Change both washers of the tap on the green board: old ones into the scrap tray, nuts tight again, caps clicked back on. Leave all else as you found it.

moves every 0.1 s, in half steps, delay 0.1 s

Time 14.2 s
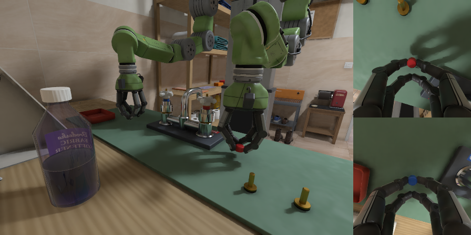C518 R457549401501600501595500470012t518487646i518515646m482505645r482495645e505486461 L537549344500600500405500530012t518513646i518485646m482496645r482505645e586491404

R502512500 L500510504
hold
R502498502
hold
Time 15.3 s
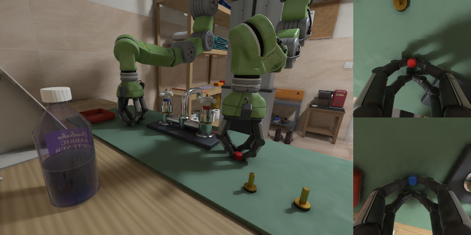C518 R457551401500600500595500469013t518487646i518516646m482505645r482494646e505487461 L536551344500600500405500531013t518514646i518485646m482495646r482506646e586491404

Rt500499500i500501500m500501500r500499500e500508500 L502500502t500501500i500498500m500499500r500501500
Rt500499500i500501500m500501500r500499500 Lt500501500i500498500m500499500r500501500
Rt500498500i500502500m500502500r500498500 Lt500502500i500498500m500498500r500502500
Rt500493500i500507500m500510500r500490500 Lt500507500i500493500m500490500r500510500
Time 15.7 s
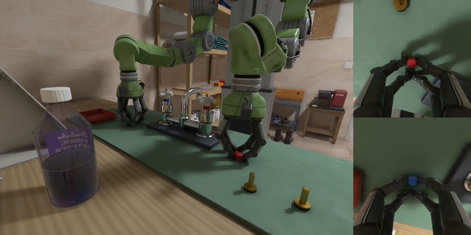C518 R456551401500600500595500469018t518484646i518518646m482508646r482492646e505487461 L537551344500600500405500531018t518516646i518482646m482493646r482508646e586491404

R502496502t500491500i500509500m500512500r500487500 L500498502t500509500i500492500m500487500r500513500
R502484502t500491501i500509501m500511501r500488501 L500486502t500509501i500491501m500487501r500512501
R502464502t500497501i500503501 L502466502500502500500t500504501i500495501
R500436502500506502500t500502500i500498500 L502440502500508500500t500498501i500501501m500497501
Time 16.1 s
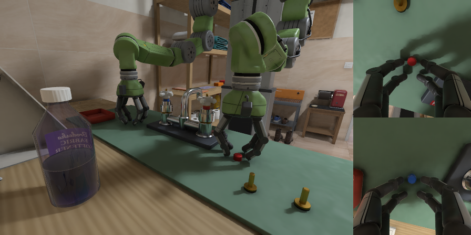C518 R457548401500600500595500469036t518475647i518526647m482519646r482480646e505486461 L536548344500600500405500532036t518526647i518474647m482480646r482520646e586490404

R502412502500514500500t500504500i500495500r500499500 L502418502500514500500t500495500i500505500r500501500
R506400501500518500500i500495500m500501500 L500404502500516500500
R510398499500518500500 L499402506502516500500
R530406494502516500500 L488406520502516500500
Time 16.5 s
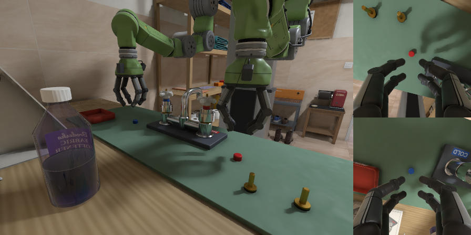C518 R457527401499600499591500457027t518479647i518521647m482520647r482479647e505479461 L536529345499600500409499542027t518521647i518478647m482479647r482521646e585482403

R553418491502516498500 L476414537500516498500
R577444487502516498500 L463438557500518498500
R593468485502518500500 L453460574502518500500
R599486484502518500500 L451480578502516500500
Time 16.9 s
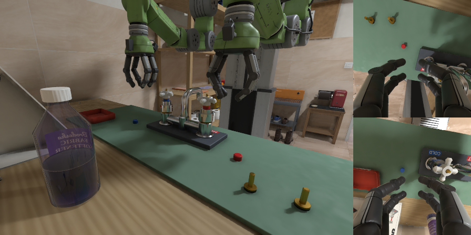C518 R470515399499600500585501448026t518479647i518521647m482521647r482479647e509474461 L530516354500600499415500552026t518521647i518479647m482479647r482521646e584475406

R595496482500516498500 L453492574502516500500
R573502485500516498500 L465500557502518500500
R547502492500516498500 L476500537500516500500
R522500497 L488500518500510500500
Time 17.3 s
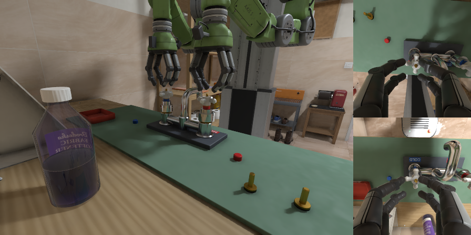C518 R488514395499600500577501436026t518479647i518521647m482521647r482479647e518476462 L520514369500600500423500564026t518521647i518479647m482479647r482521646e581474411

hold
hold
R502498502
hold
hold
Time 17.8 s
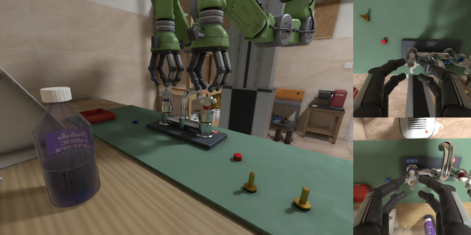C518 R489514395500600500577500436026t518479647i518521647m482521647r482479647e518476462 L520514369500600500424500565026t518521647i518479647m482479647r482521646e580474411

R502508502t500502499i500497499m500497499r500503499e500494502 L502508502t500498499i500503499m500503499r500498499
R502520502t500507498i500490497m500490497r500509497 L502518502t500494498i500508498m500509497r500492498
R502530502500502500500t500502499i500497499m500496499r500503499 L502528502t500498500i500502500m500503499r500498500
R500534502t500505499i500492498m500492498r500508498 L502534502t500495499i500507498m500507498r500493498
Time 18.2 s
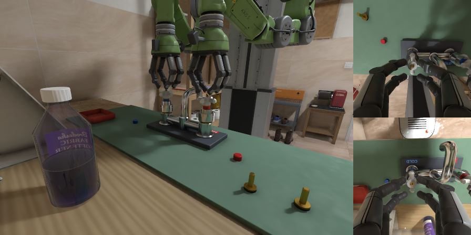C518 R489518395500600500576500435016t518483645i518515645m482515645r482484645e518477463 L520518369500600500424500565018t518517645i518483645m482485645r482517645e581476412

R500526500500500500500t500501502i500500502m500500502r500500502 L500526502t500498501i500501501m500501501r500499501
R502516502i500499502m500499502r500501502 L500516502t500497501i500503501m500502501r500498501
R502508502t500502501i500499502m500499502r500501502 L502508502t500498501m500501502r500499502
Rt500505500i500496501m500496501r500504501 Lt500496501i500504501m500503501r500497501
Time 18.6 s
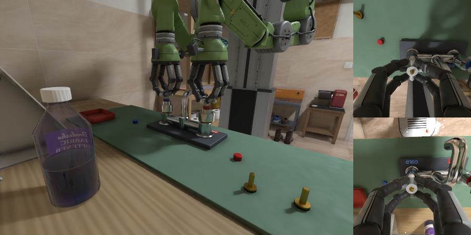C518 R489523395500600500576500435013t518485647i518514647m482514647r482485647e518480463 L520523369500600500424500565013t518514647i518486646m482486646r482515646e581479412

Rt500506500i500495500m500495500r500505500 Lt500495500i500505500m500504500r500495500
Rt500502499i500497499m500497499r500503499 Lt500500499i500501500m500502500r500499500
Rt500507496i500488494m500488494r500512494 Lt500493497i500510496m500510496r500490496
Rt500513493i500479489m500479489r500520490 Lt500487494i500519491m500519491r500482491
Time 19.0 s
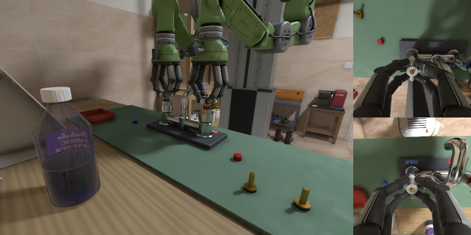C518 R489523395500600500576500435010t518487647i518513648m482513648r482487647e518480463 L520523369500600500424500565011t518513647i518487647m482487647r482514647e581479412

R500498502t500517491i500475486m500475486r500525487 Lt500482492i500525487m500525487r500475487
Rt500517492i500476488m500476487
Rm500476488 Lm500523488
Lt500484492r500477489
hold
R500498504 L500496502
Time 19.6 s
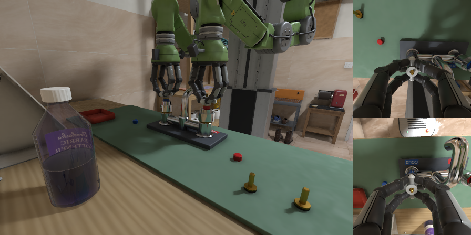C518 R489523395500600500576500435007t518488646i518511646m482511646r482488646e518480463 L520523369500600500424500565007t518511646i518488646m482489646r482512646e581479412

hold
L500498504
hold
hold
R500484502 L500484502
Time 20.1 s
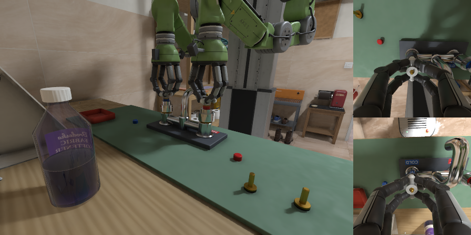C518 R489523395500600500576500435007t518488646i518511646m482511646r482488646e518480463 L520522369500600500424500565007t518511646i518488646m482489646r482512646e581479412

R500466502 L500466502
R500444502 L502446502
R498434502 L502436500
R484448498 L500448484
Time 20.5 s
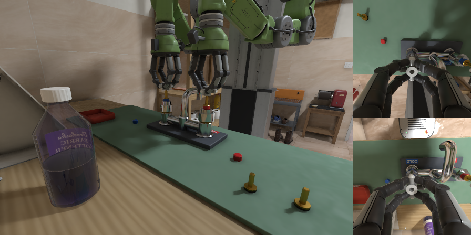C518 R489514395500600500576500435007t518488646i518511646m482511646r482488646e518476463 L520514369500600500424500565007t518511646i518488646m482489646r482512646e581475412

R465474490 L497472462
R437498481e466482470 L492496432
R414514476 L489514411
R408532475e473502477 L489534407e471496445
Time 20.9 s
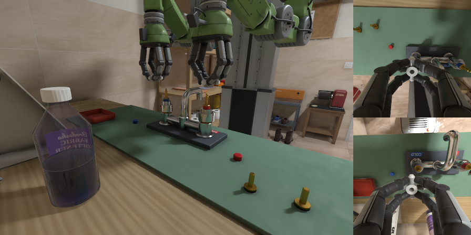C518 R476510391500600501576500435007t518488646i518511646m482511646r482488646e511469456 L518510355501600500424500565007t518511646i518488646m482489646r482512646e575469403

R415550478 L492550414
R438570487 L495570438
R463586494 L499588462
R484598500 L502598484
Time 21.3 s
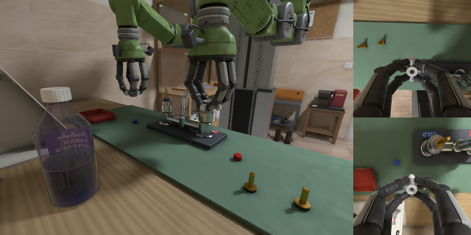C518 R462523387501600501576500435007t518488646i518511646m482510646r482489646e504471451 L516523341501600501424500565007t518511646i518488646m482489646r482512646e571470395

R498600502m500483491r500517491 L504598498
R502592504 L502592504
R502578502 L500578502
R502554502 L500554502
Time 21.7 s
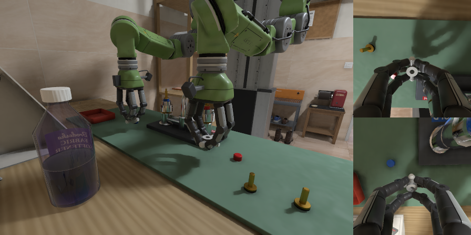C518 R460545387500600501576500435007t518488646i518511646m482505644r482494644e503482451 L516545340501600500424500565007t518511646i518488646m482489646r482512646e571481394

R502532502 L502532504
R502514502 L502514504
R505514505
hold
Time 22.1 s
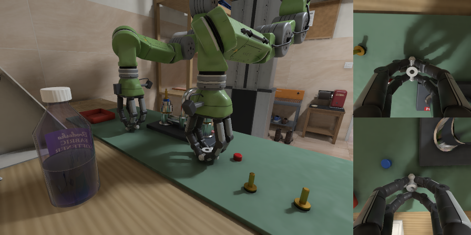C518 R460548387499600500576500435007t519488646i518511646m482505644r482494643e503484451 L517549340500600500424500565007t518511646i518488646m482489646r482512646e571483394

hold
hold
hold
L498500500
hold
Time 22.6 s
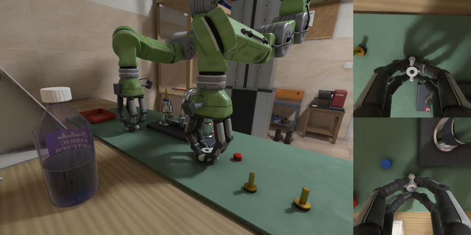C518 R460548387499600500576500435007t519488646i518511646m482505644r482494643e503484451 L516550340500600500424500565007t518511646i518488646m482489646r482512646e571483394

hold
hold
R505512505t500508497i500488495m500491496r500509496 Lt500492497i500513495m500512495r500488496
R505508505t500501500i500499500m500499500r500501500 L500500500500502500500t500501500i500501500m500501500r500499500
R504504503t500499500i500501500m500501500r500499500 Li500499500m500499500r500501500
